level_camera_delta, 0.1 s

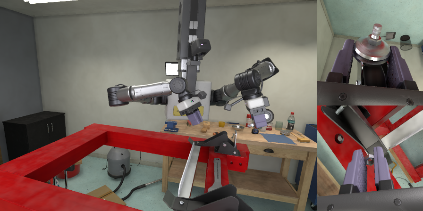R 171 212 733, 46 86 -20, -68 20 -70, 14. L 406 193 674, 34 93 -11, 30 0 95, 44. Base. Camera 1607, 1 20 98, 100 -3 0

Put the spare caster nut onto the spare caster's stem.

R500500500500500500486 L483524504500501500490
